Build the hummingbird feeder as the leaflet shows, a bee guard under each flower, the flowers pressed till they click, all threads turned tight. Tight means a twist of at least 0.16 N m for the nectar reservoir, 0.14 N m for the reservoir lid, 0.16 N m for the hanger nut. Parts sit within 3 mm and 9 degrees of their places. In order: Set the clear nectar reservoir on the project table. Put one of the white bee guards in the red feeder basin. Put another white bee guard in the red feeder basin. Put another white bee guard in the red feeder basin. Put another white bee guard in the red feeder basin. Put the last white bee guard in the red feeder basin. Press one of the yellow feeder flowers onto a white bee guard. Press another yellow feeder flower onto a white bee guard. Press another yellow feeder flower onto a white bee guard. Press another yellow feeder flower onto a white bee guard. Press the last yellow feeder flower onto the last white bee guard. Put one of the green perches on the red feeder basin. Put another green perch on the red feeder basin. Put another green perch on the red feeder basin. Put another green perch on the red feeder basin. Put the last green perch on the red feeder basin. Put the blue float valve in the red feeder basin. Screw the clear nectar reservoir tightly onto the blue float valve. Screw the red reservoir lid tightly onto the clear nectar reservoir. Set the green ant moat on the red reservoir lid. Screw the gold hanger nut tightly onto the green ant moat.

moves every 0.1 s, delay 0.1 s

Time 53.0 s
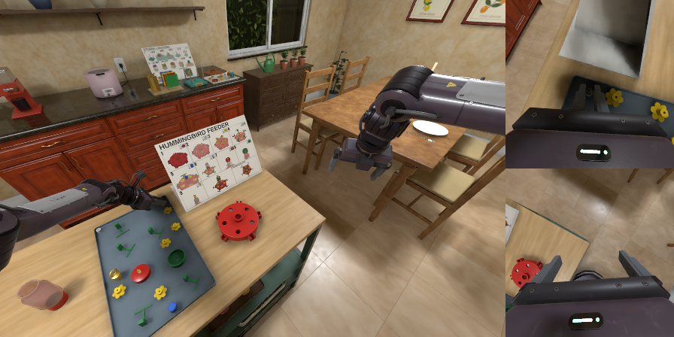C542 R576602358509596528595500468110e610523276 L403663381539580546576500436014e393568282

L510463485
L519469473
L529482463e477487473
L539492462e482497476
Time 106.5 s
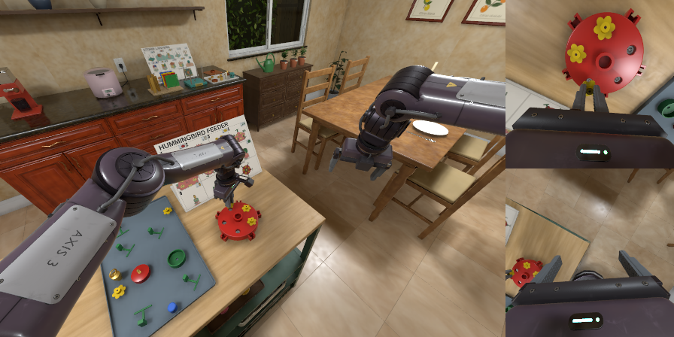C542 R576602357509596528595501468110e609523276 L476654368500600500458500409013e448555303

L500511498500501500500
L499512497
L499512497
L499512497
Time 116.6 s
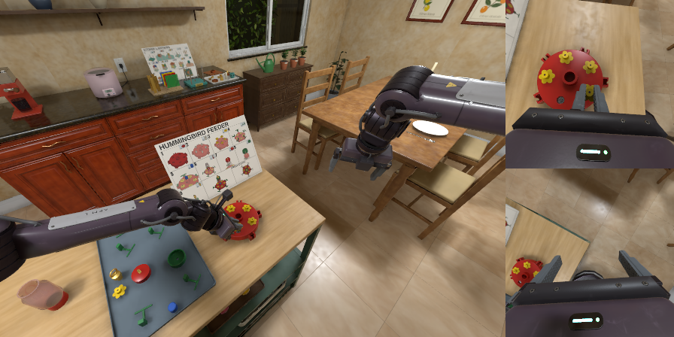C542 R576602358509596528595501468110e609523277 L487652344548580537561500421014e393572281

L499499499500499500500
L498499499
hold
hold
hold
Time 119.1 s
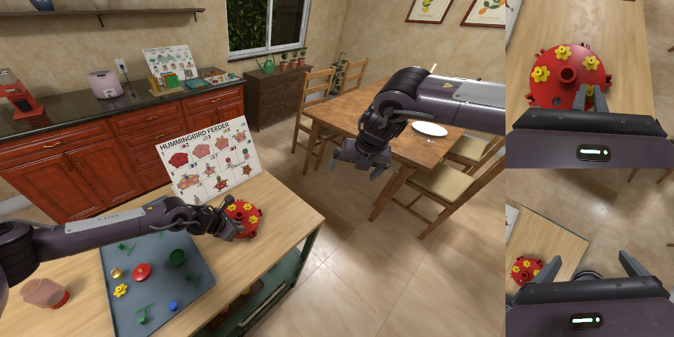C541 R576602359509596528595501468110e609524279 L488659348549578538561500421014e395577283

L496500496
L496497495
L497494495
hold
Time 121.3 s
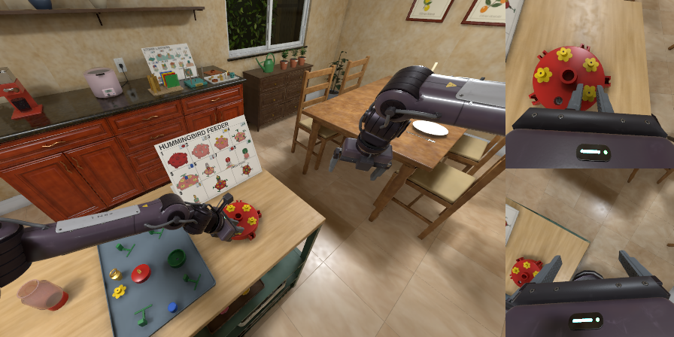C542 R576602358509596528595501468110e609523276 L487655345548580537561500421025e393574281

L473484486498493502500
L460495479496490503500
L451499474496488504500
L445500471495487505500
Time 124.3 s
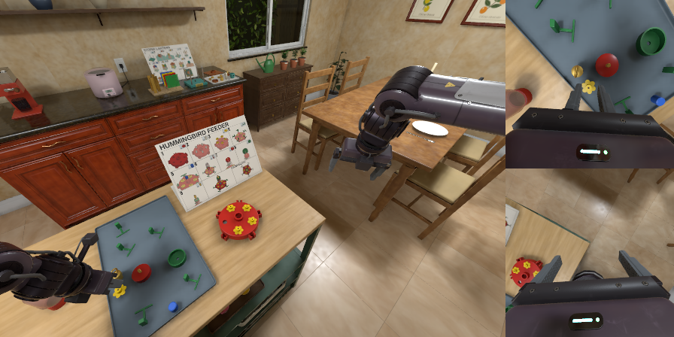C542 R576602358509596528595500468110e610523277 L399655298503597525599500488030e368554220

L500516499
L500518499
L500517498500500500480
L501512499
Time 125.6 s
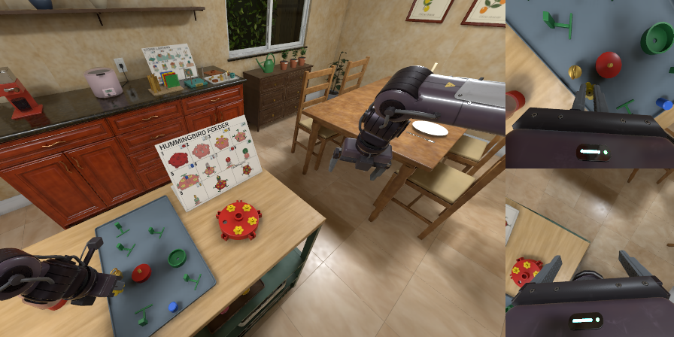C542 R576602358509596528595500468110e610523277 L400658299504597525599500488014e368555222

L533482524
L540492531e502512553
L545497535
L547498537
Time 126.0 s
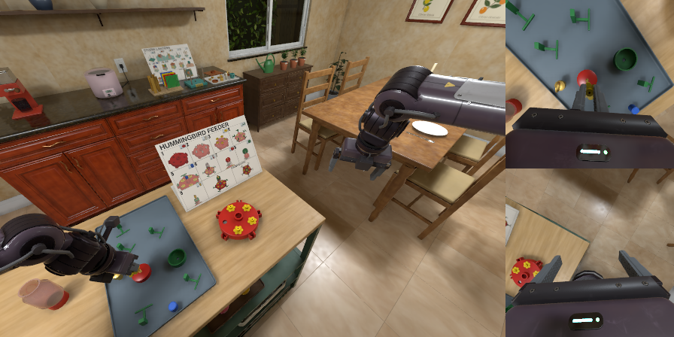C541 R576602358509596528595500468110e609523278 L413649309504597524599499488014e368558236

L549500534
L548499534
L548499535e531506557
L548499535
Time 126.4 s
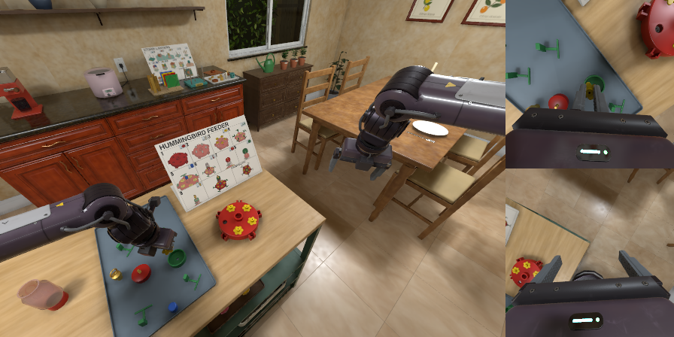C542 R576602358509596528595500468110e610523277 L434649325503597524599500488014e376563262

L547499535
L547499535
L547498535
L542499531
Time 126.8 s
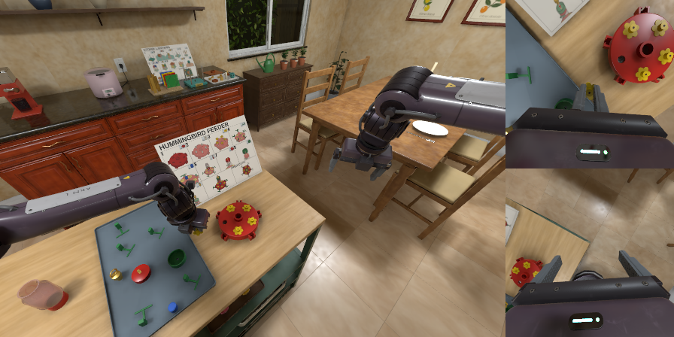C542 R576602358509596528595500468110e609523277 L455649341503597524599500488014e393565284

L535501526
L525505518
L514508510
L505507503
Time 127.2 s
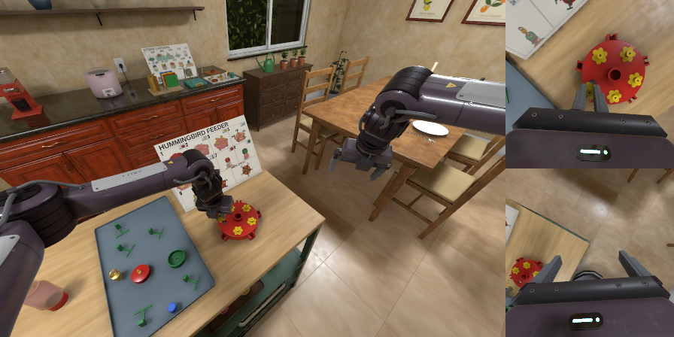C542 R576602357509596528595501468110e609523276 L471650353503597524599500488014e410567294

L500505500
hold
hold
hold
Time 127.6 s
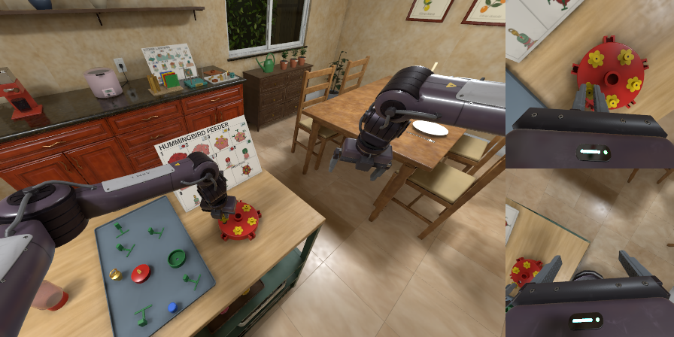C542 R576602357509596528595501468110e609523276 L473653354503597524599500488014e412568295

hold
hold
L498499498
hold
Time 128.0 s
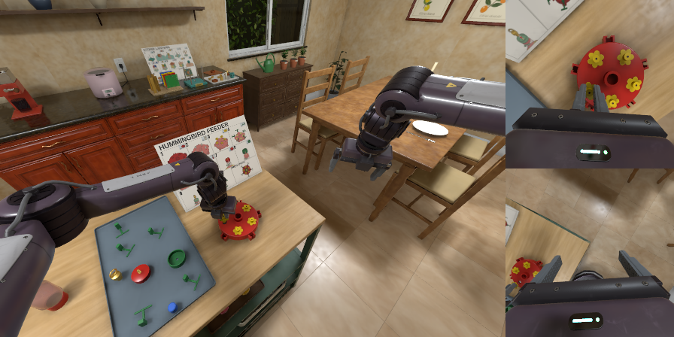C542 R576602358509596528595501468110e609523276 L472653354503597524599500488014e412568295

hold
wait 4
L499501499
L499504499
L499508500
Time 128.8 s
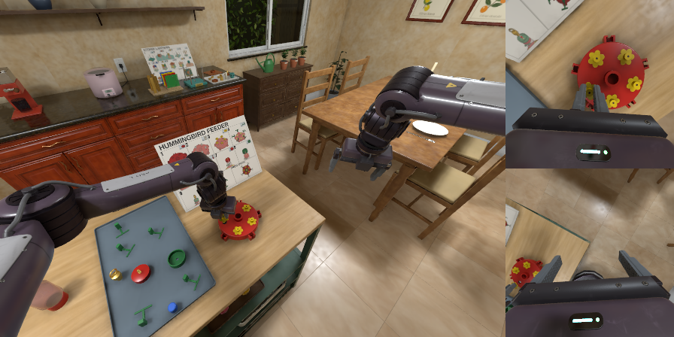C542 R576602358509596528595501468110e609523276 L472653354503597524599500488014e412568295

L499511500
L499512500
L499512499
L499512499
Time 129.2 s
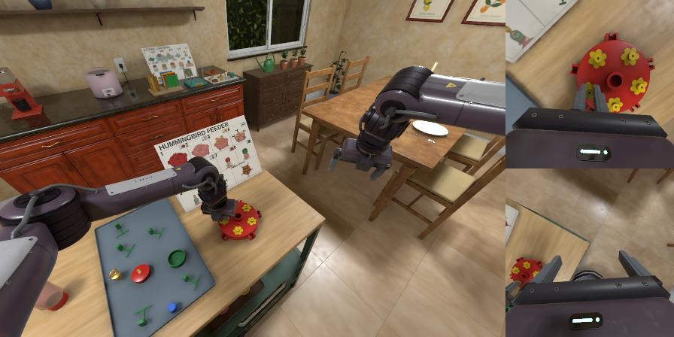C542 R576602358509596528595501468110e609523276 L472658355503597524599500488014e412570295

L499512500
L499516500
L499520501
L499520500
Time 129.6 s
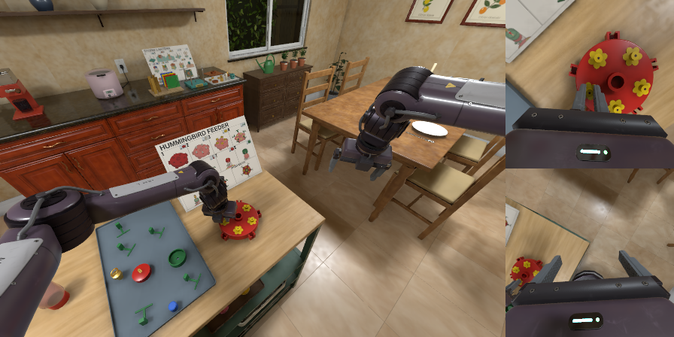C541 R576602358509596528595501468110e609524278 L472660357503597526599500488014e413572297

L499520501
hold
hold
L499517500
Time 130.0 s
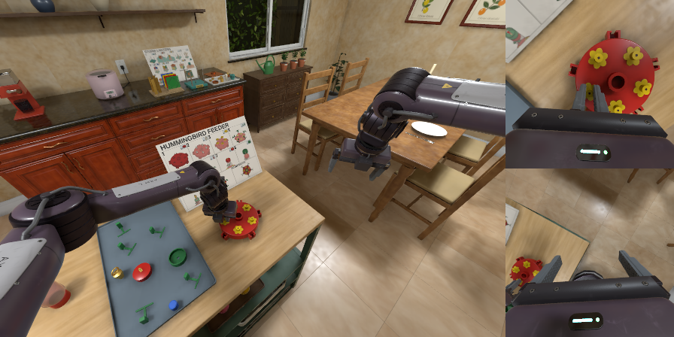C541 R576602359509596528595501468110e609524280 L472661358503597525599500488014e414572298

L499513500
L499506499
L499500499
L499496498
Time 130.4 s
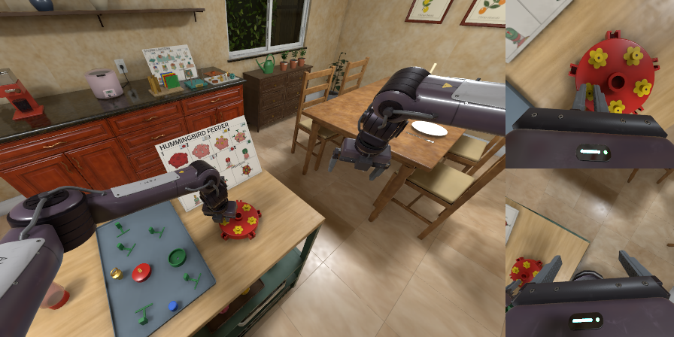C541 R576602359509596528595501468110e609523279 L472660356503597524599500488014e414572296

L499493497
hold
L500494498
hold
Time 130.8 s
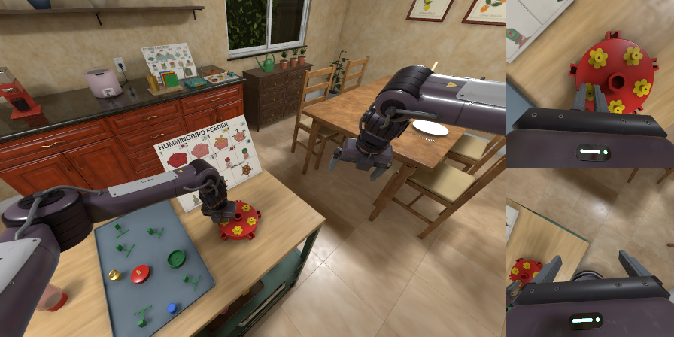C542 R576602357509596528595501468110e609523276 L472659354503597524599500488014e413571294

hold
hold
L499500499
L500501499
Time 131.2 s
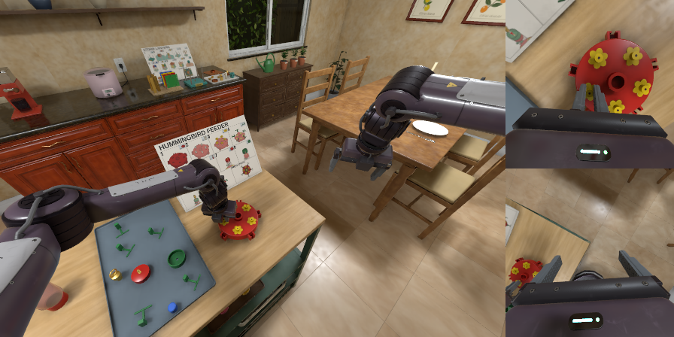C542 R576602357509596528595501468110e609523276 L472659355503597524599500488014e413571295

L499502498
L499501498500500499511
L499501498
hold
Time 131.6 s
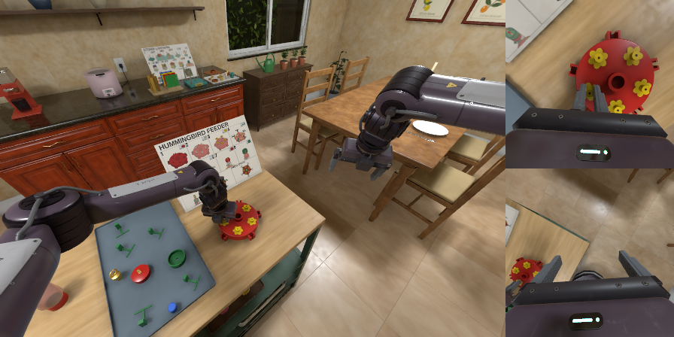C542 R576602357509596528595501468110e609523276 L472660355503597524599500488014e413571295

hold
hold
hold
hold
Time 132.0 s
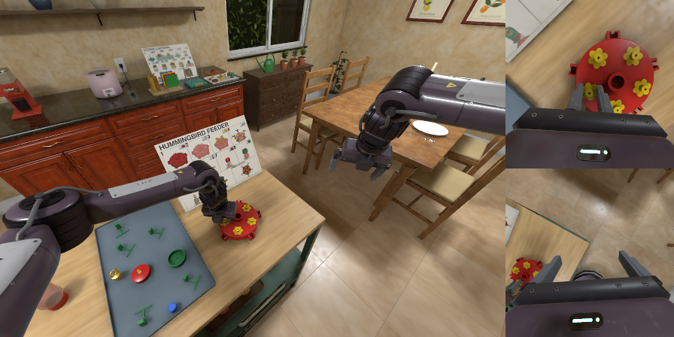C542 R576602358509596528595501468110e609523276 L472660355504597524599499488025e413571295

hold
L499492499
L498483498e501491503
L496478493500500501500e496488501
L492478485499501501497e491489498
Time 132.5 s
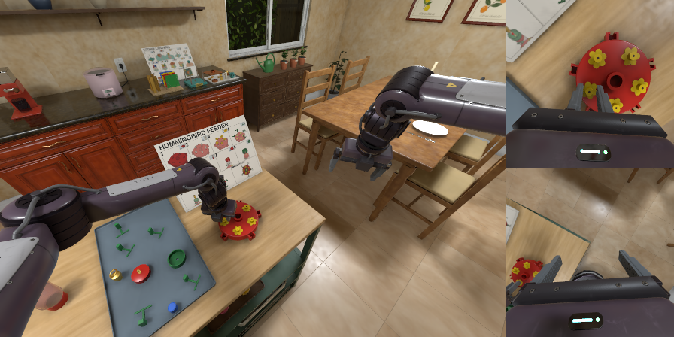C542 R576602357509596528595501468110e609523276 L472657355503597524599500488025e412569295

L486486473496501500500
L480495461494501500500
L475499451493502501500e474489486
L472500445492503501500e474479485
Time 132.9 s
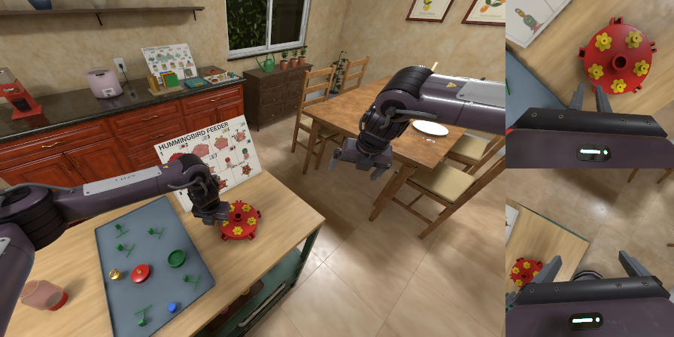C542 R576602357509596528595501468110e609523276 L466651344503598519599500486022e404566291

L472500443492503501500e471484480
L472501443492503501500e474492478
L474502448492502502500e478488481
L478503457494502502500e483490484
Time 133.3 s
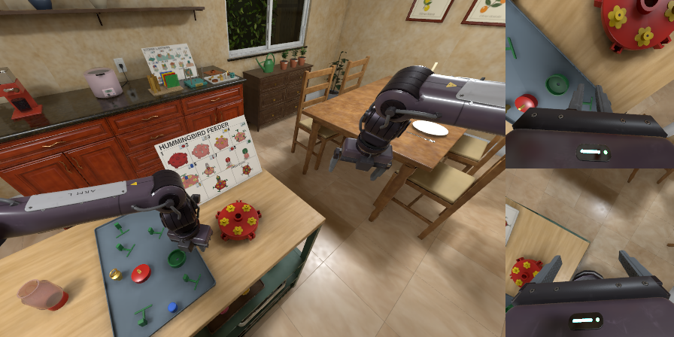C542 R576602358509596528595501468110e609523277 L454651319502600508598500482022e391559282

L485506470495502501500
L491509481
L495508491
L498505497499500500500
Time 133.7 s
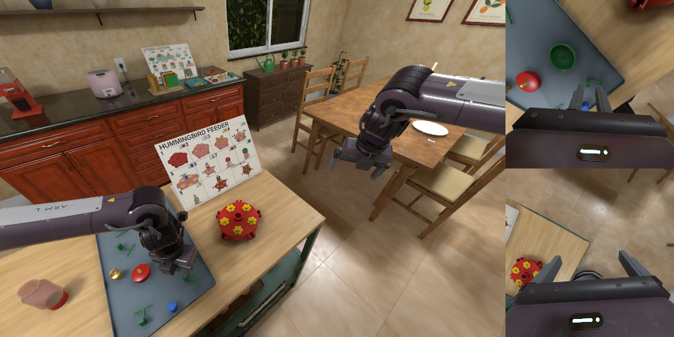C542 R576601358509596528595501468110e609523277 L447653306500600501598500480022e385557276

L500502499
hold
hold
hold
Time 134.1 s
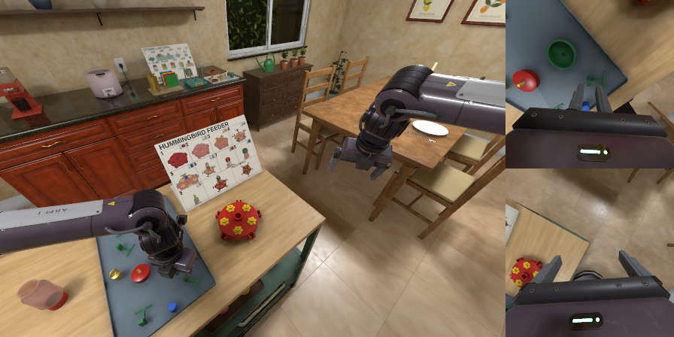C542 R576601358509596528595501468110e609523277 L447655305500600500598500480022e385558276

L499501500
L499504500
L499508500
L498511499500499500500
L499513498
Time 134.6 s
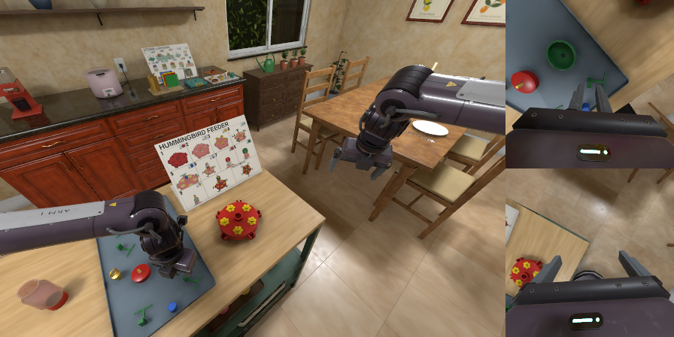C542 R576601358509596528595501468110e609523277 L447657305500600500598500480022e385559276

L500512499501500500485
L500509500
L500505499500500500500
hold
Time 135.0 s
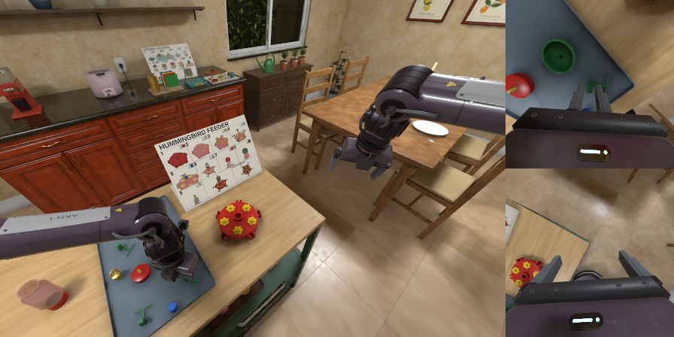C542 R576601358509596528595501468110e609523277 L447662305500600501598500480015e386562277

hold
hold
L500493499500500500497
L501484499
L505471503500502500500
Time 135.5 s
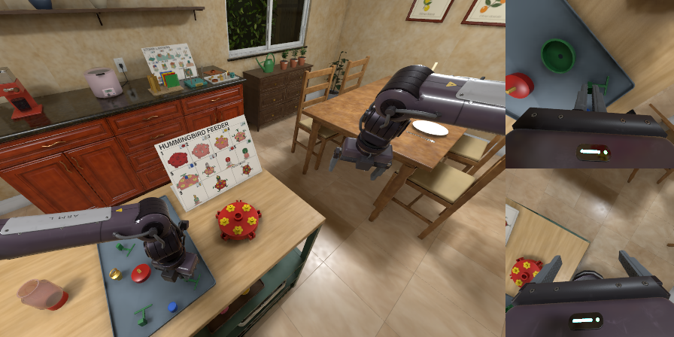C542 R576601358509596528595501468110e609523277 L447661305500600500598500480009e386561277

L511465507500505500500e506477510
L521472514500509500500e520477521
L531484521500512500500e528485528
L540493527500515500500
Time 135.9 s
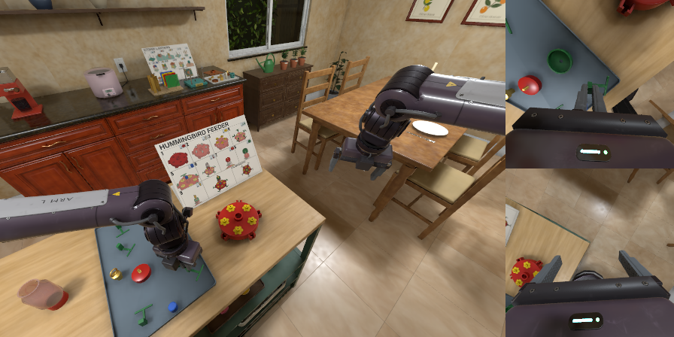C542 R576601358509596528595501468110e610523277 L452649309500600501596500473009e390553281

L545497531500517500500
L546500530500518500500e552490531
L546499531500519500500e553486526
L546498532501519500500
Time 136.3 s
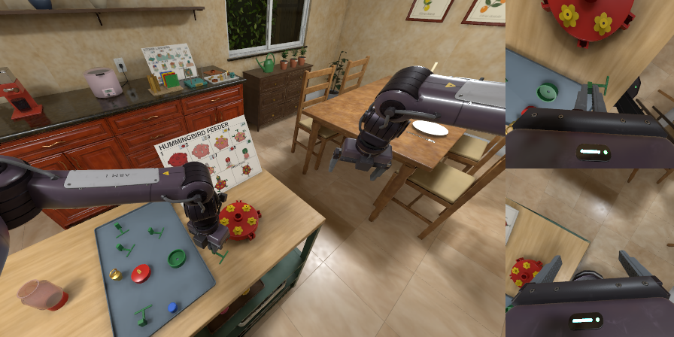C542 R576602358509596528595500468110e609523276 L471648322500600500586500449009e409550295

L545499530501518499500
L540500527500516499500
L533502523500514500500
L524505516501510500500
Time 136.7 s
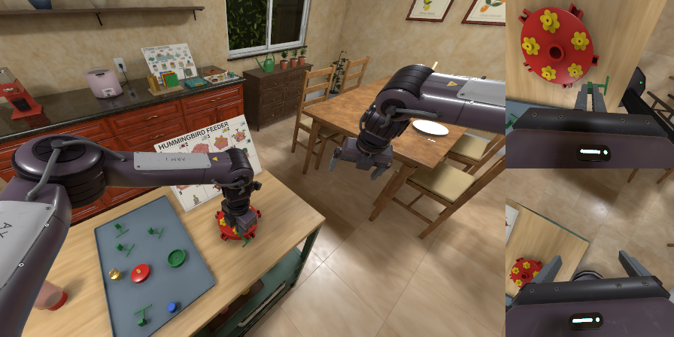C542 R576601358509596528595501468110e609523276 L491647336500600500569500428009e431549302

L514508509501505499500
L505508504501502499500
L500505501
hold
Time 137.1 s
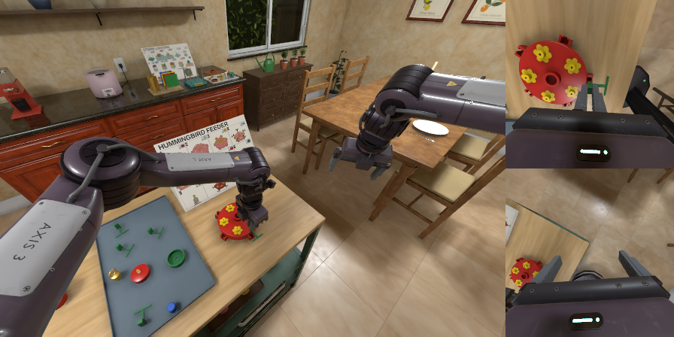C542 R576601357509596528595501468110e609523276 L498650341500600500561500421009e441551303

L499500498500500500500
L499499498
hold
hold
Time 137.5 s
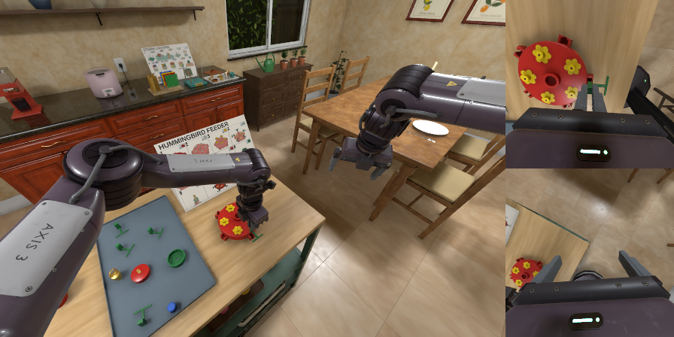C542 R576601358509596528595501468110e609523276 L499651341500600500561500421008e442551303

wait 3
L499502499
L498504498
L498508498
L498512498
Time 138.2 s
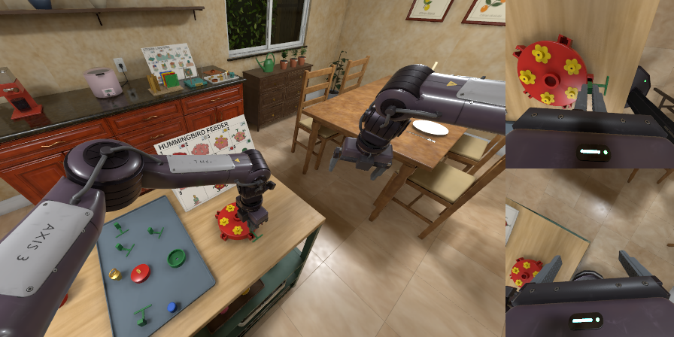C542 R576601358509596528595501468110e609523276 L498652341500600500561500421008e441552303

L499514498
L499514499
L499511499
L499507499
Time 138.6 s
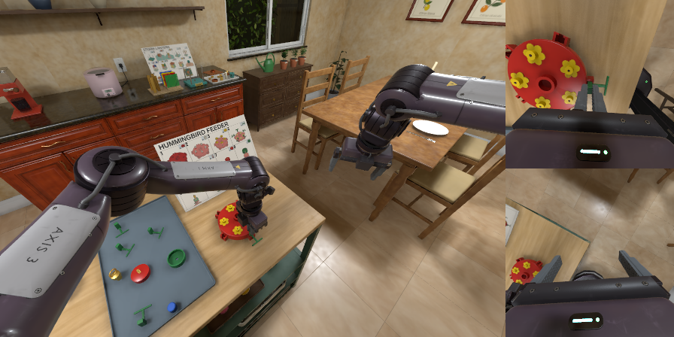C542 R576601358509596528595501468110e609523276 L498658341500600500561500421009e443555303

L499504499
hold
hold
hold
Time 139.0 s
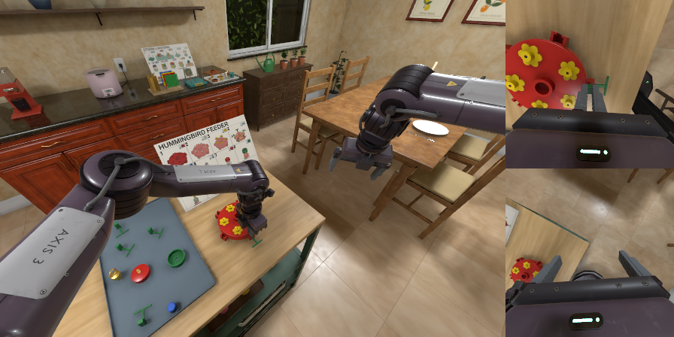C542 R576601357509596528595501468110e609523276 L498660341500600500561500421008e443557303

L499499499500501500509
hold
hold
hold
hold
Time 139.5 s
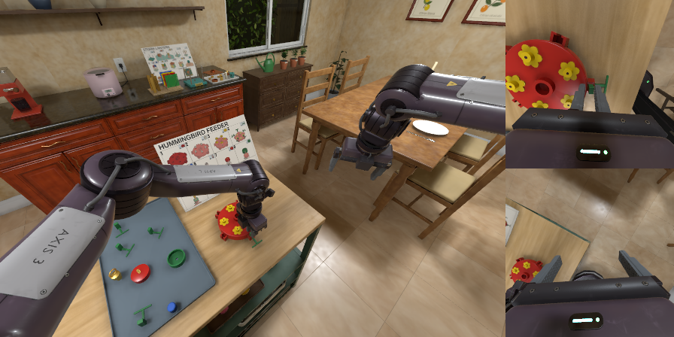C542 R576601358509596528595501468110e609523276 L498660341500600500561500420017e443557303

hold
L499499498
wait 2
L499491499
L498483499
L492478499
